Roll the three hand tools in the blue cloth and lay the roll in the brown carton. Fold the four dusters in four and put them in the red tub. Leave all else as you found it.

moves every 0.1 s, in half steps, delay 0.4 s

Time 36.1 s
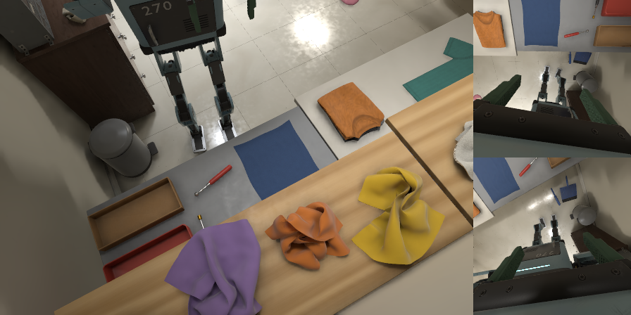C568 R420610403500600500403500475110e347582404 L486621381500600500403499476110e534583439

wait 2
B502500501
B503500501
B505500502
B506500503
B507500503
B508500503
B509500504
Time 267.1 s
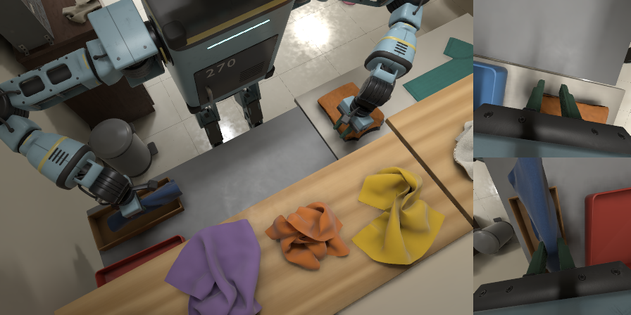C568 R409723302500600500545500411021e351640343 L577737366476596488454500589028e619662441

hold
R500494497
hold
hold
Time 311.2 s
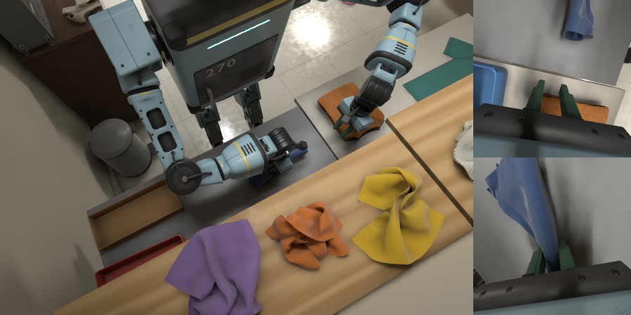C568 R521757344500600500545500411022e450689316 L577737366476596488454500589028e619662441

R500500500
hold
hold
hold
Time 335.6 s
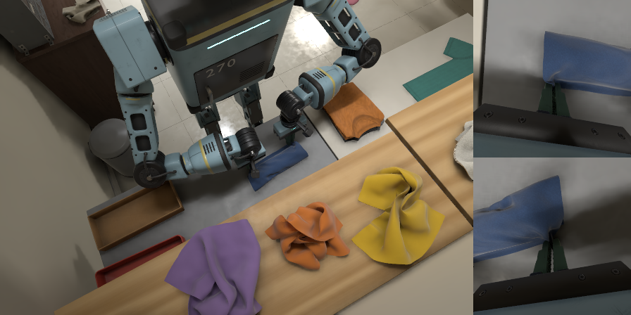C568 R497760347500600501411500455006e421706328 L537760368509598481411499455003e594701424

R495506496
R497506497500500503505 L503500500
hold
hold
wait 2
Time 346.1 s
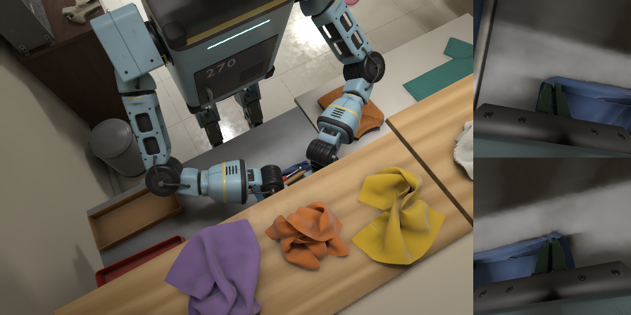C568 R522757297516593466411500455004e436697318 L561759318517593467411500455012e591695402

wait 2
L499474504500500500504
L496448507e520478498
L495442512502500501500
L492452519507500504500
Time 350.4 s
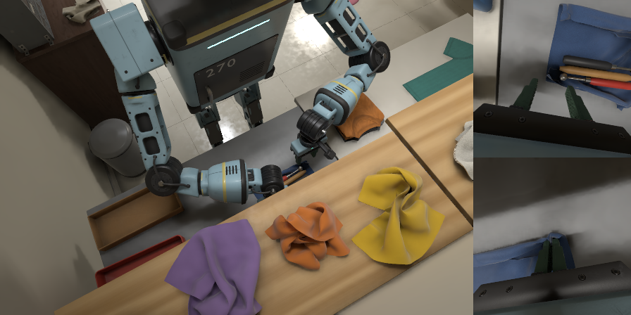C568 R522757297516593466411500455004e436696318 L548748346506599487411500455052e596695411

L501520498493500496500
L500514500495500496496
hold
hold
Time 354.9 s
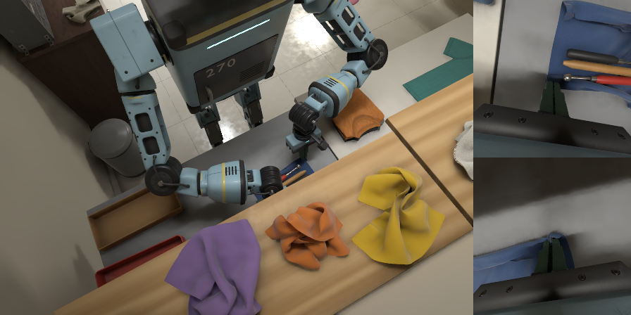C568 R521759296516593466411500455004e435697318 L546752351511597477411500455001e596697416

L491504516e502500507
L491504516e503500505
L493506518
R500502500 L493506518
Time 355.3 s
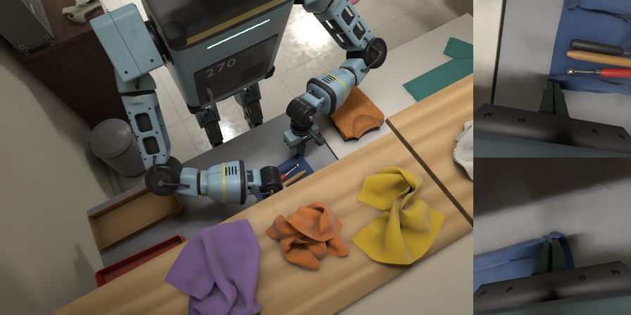C568 R521759296516593466411500455004e435697318 L545753356511597477411500455001e596698419

L493506518
L493508518
L491510516
L493510515
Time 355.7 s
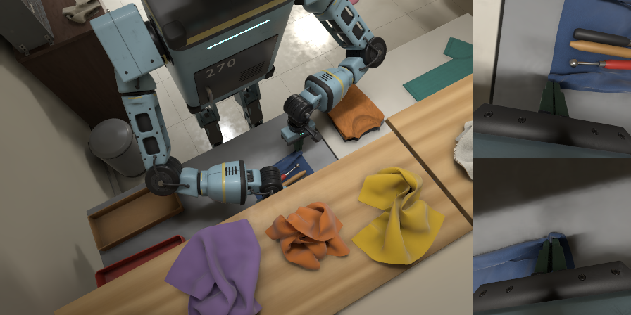C568 R521759296516593466411500455004e435697319 L543754359511597477411500455001e596698421

L491510516
L493508515
L497506510
hold
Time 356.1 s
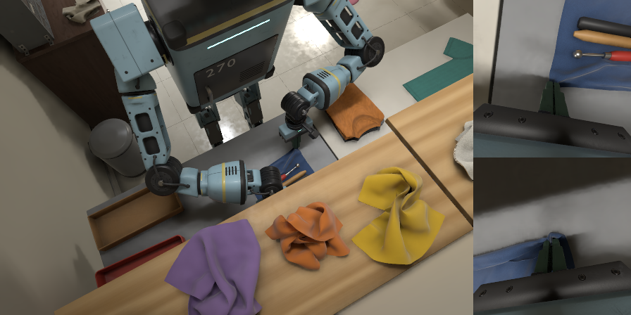C568 R521759296516593466411500455004e435697319 L541756363512597477411500455001e596699423

L500500500
hold
hold
hold
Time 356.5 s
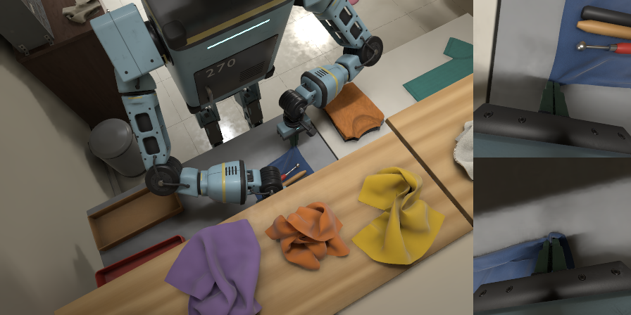C568 R521759296516593466411500455004e435697319 L540758366511597477411500455001e595700425

L497500503
L496500507
L494502510
L494502510
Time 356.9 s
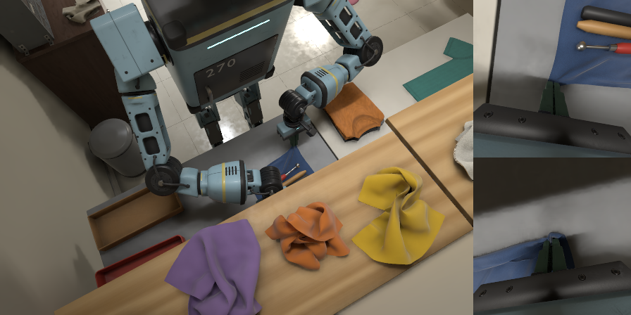C568 R521759296516593466411500455004e435697319 L540757366511597477411500455001e595700425

L492500509
L494500508
L494500508
L495500509
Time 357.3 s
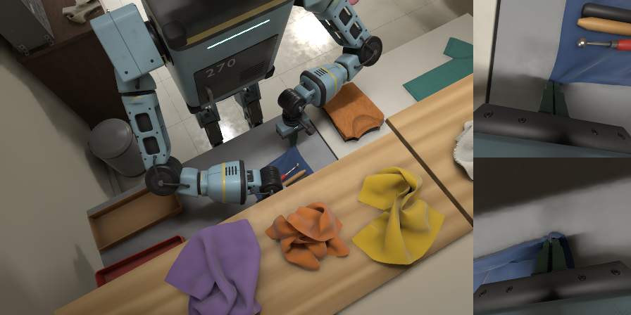C568 R521759296516593466411500455004e435697319 L539758367512597478411500455001e595701425

L495500509
L495500509
L494500508
L495500506
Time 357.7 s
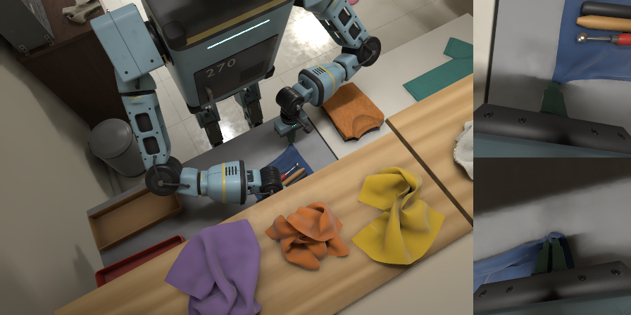C568 R521759296516593466411500455004e435697319 L538758369511597478411500455000e594701426

L497500503499500502500
hold
hold
R500500500500500500522 L500500500
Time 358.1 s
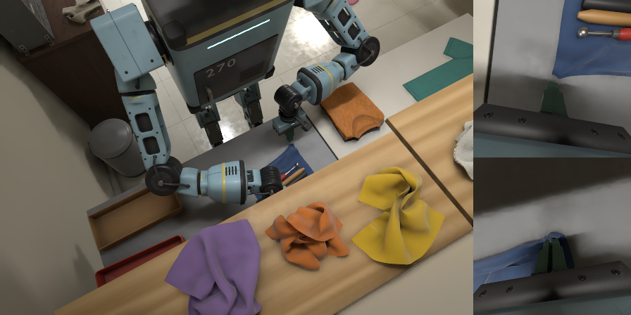C568 R521759296516593466411500455004e435697319 L536758371512597478411500455000e594702427

hold
hold
hold
hold
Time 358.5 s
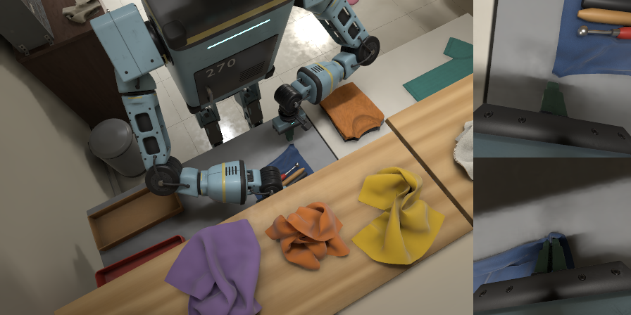C568 R521759296516593466411500455005e435697319 L536758371511597477411499455000e594702428

hold
hold
hold
R499480502503500500524 L502472494504500501540
R499460504506500502500 L506446487506500502540
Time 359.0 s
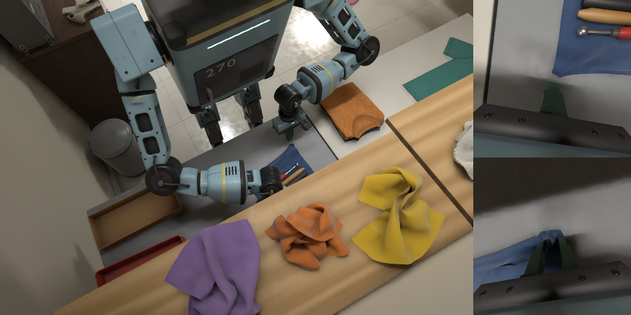C568 R521759296516593466411500455026e435697319 L536758371511597477411499455000e594702428

R500462503506500502500 L511448478506500502540
R498476506507498504500 L515464473507500504532
R495482506507500504500 L519476461506500502500
R496486507507500504500 L524482452506500502500
R495492509507500504500 L528486445506500502500e507482464
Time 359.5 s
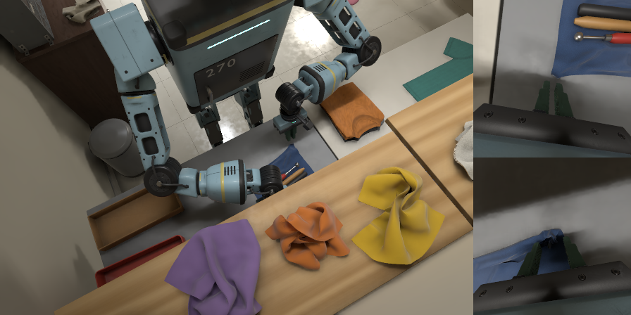C568 R521754297516593468411500455048e435696317 L537752370510597479411500455018e595701425

R495492509507500504500 L530488439504500501500e505480463
R494494508507500504500 L529492438504500501500e501484464
R494492508507500504500 L528496442503500503500
R492496509507500504500 L528500445502500501500
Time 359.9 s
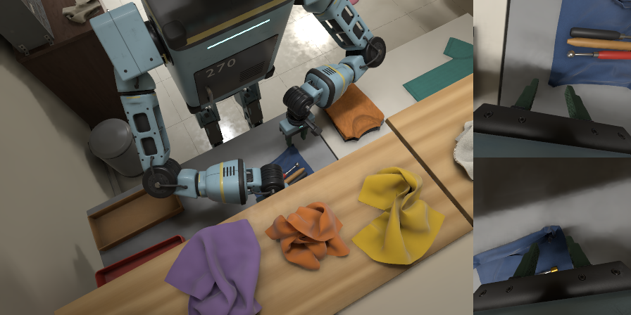C568 R520750298514595473411500455050e435694316 L541745362508598484411500455050e596698420

R494496508507500504500 L528502445
R494496508507500504500 L526508444
R494496508507500504500 L525510442
R492498509509500505500 L526514444
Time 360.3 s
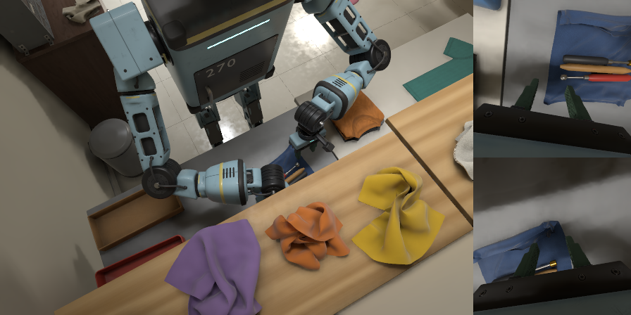C568 R519749300511597479411500455050e435694316 L547744349506599487411500455050e597694412

R494498508507500504500 L524516450
R498498506503500503500 L516510469
hold
hold
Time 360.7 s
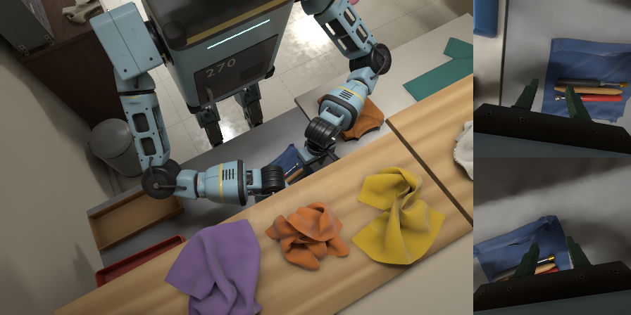C568 R517748302509598484411501455050e435693315 L553745336506599488411500455050e595693406

hold
R503502497498500499496 L484498507498498499496
R507504495494500498500 L467496514
R507504495493500496496 L462496518497500497496e496506499
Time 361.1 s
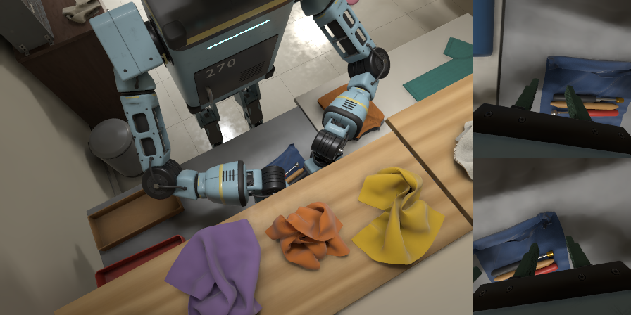C568 R517747303507599487411500455050e436693315 L557747329506599487411500455050e593692402

R507502495491500495500 L462496518494502498500e494504498
R508504494491500495496 L462496515496500499496
R508504494493500496500 L460498513496500499500
R507506495493500496496 L461500512497500497496
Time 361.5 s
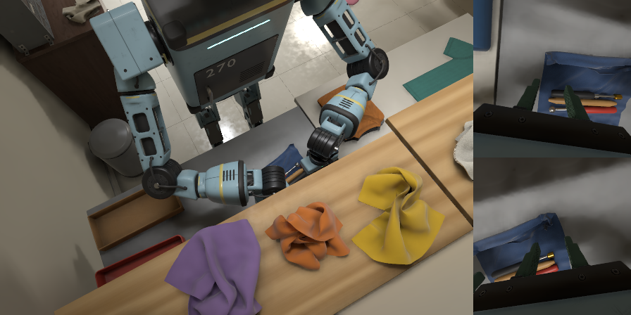C568 R517748302507599485411500455046e436693315 L553747331507599487411500454046e592693402

R507504495493500496500 L461500512497500497500
R504504495493500496496 L458500512498500499496
R504506495 L458502512497500500500
R504506495497500497496 L458502509
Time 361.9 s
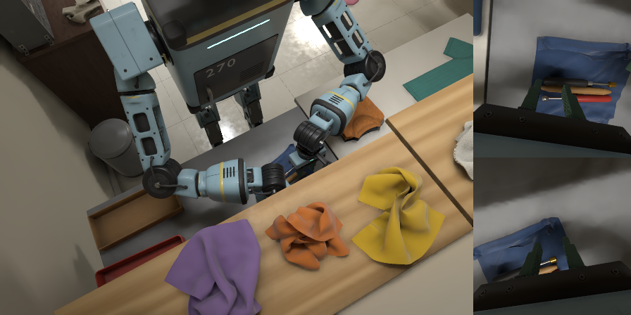C568 R519748301510597479411500455038e436694316 L545746334508598483411500455038e590695402

R505504497497500497500 L454504508498500499500
R503506497497500497496 L454508508
R503508497496500499500 L455508507498500499500
R501508496 L456508505
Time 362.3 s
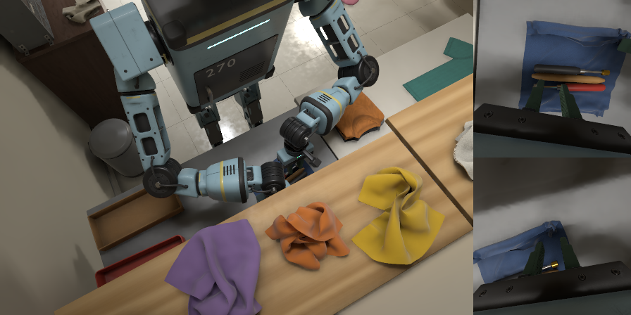C568 R520750300513596475411500455030e436695316 L536746337510598481411500455030e586698401

R504508495497500497500 L458512507
R509508495 L452512507498504499500
R505512497496504502500 L467514501e478506486
R502514494 L477518502498500499500e484504491
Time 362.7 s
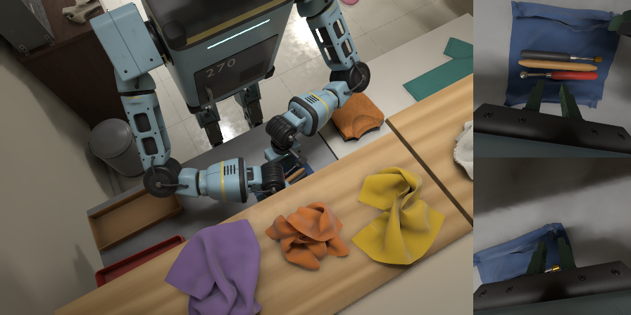C568 R521751299514595472411500455022e436695317 L526747338511597480411500454030e580701398

R502518494 L482524500
R502520491 L483534501
R504524493e507500501 L486540501
R504516495 L493526499
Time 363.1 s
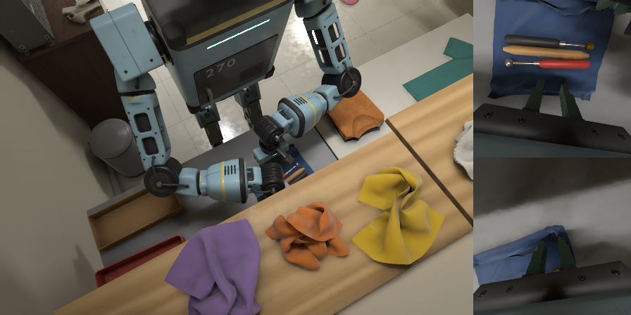C568 R522753299516594471411501454022e436696317 L518750339511597479411500455030e574704396

hold
hold
hold
hold
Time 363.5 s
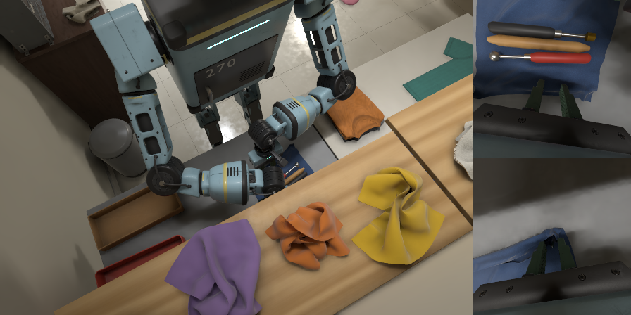C568 R522758297515594470411500455022e437697318 L514757340511597479411500454030e570706396

L500504500
L501506498
L501506498
L501506498
L501506498
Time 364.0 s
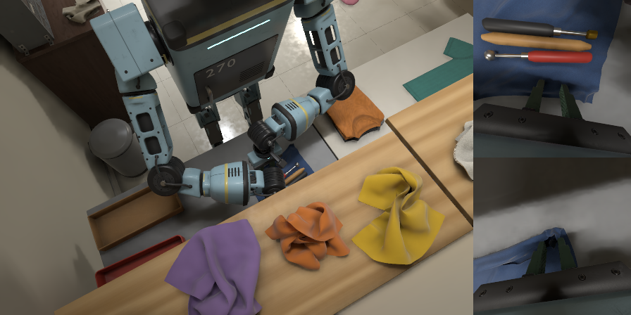C568 R523758297515594469411500455022e437696318 L513758339511597479411500455030e570706397

L501506498
L501508498
hold
hold
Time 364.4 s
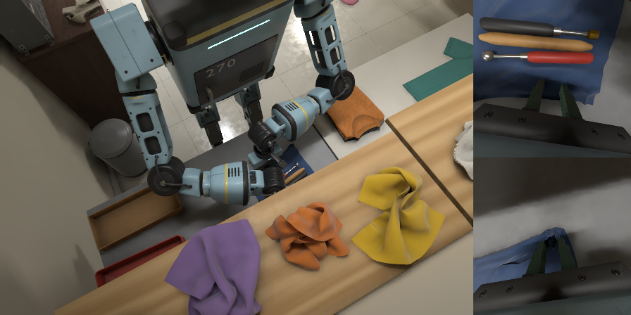C568 R523758297515594469411500455022e437696318 L514760339511597479411500454030e570706397

R500500497500500500496
hold
R500500500500500500496 L502506501
R500500500
R500500500500500500496
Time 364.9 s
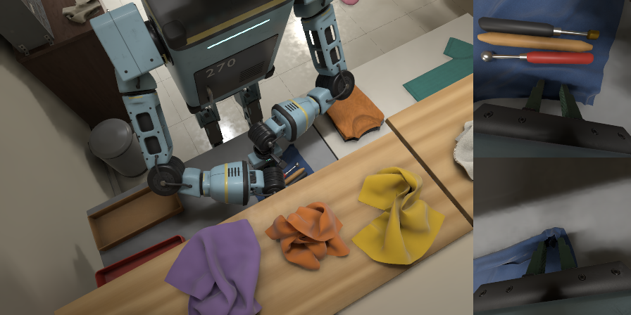C568 R523758297515594469411500455022e437696318 L514760339511597479411500455030e570706397

hold
R501500498500500500497
hold
R500498500500500500497
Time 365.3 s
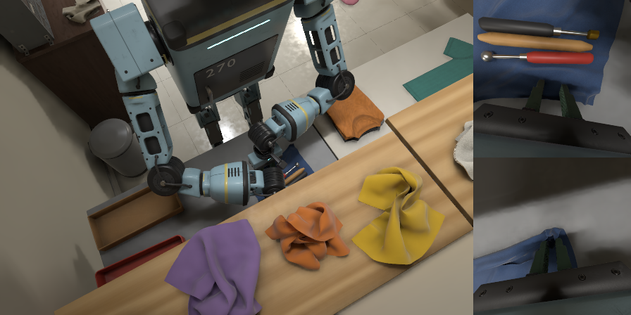C568 R522758297515594470411500455010e437696318 L514760339511597478411500455030e570707397

hold
hold
hold
hold
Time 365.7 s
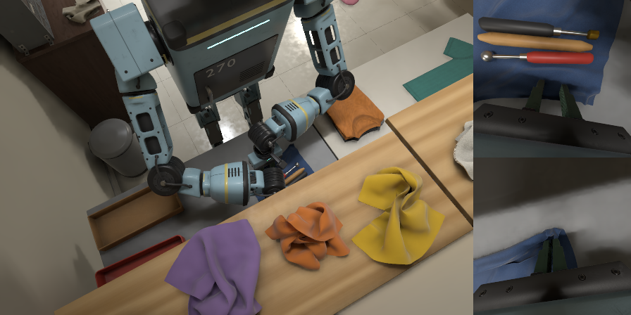C568 R523758297515594470411500455002e437696318 L514760339511597478411500455030e570707397

R500502500500500500505
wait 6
R500498497
R501494496
R501490496
R501490496
R501490493
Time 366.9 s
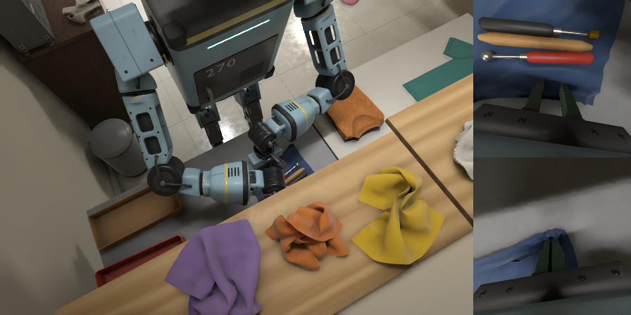C568 R522758297515594469411500455002e437696318 L514760339511597478411500455030e570707397

R501490493
R501492493
R501494493 L502508501
R502498491
